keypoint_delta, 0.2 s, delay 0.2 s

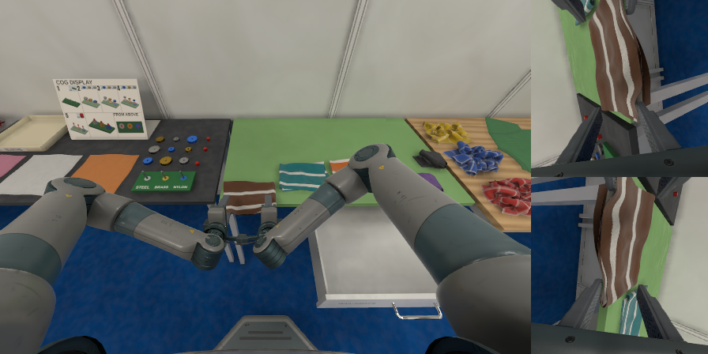R 10 637 421, -1 50 87, 0 -87 50, 60. L -148 635 419, 0 49 87, 1 87 -49, 60. Base. Head 0 48. Camera 1472, 0 75 67, 100 0 0

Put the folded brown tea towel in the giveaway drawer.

R500516498500477522500478503 L501516499498477520498478501 B500500500
